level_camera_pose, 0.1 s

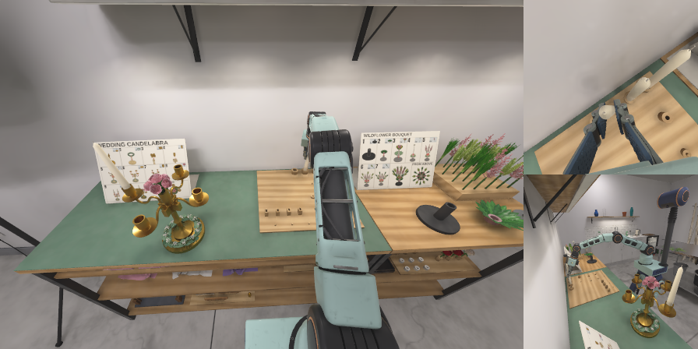R 260 548 808, 12 91 39, 95 0 -30, 18. Base. Camera 676, 0 64 77, 100 0 0
R565637452512591539595500470018 B500500500

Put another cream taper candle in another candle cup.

R562630451511591539596500473008
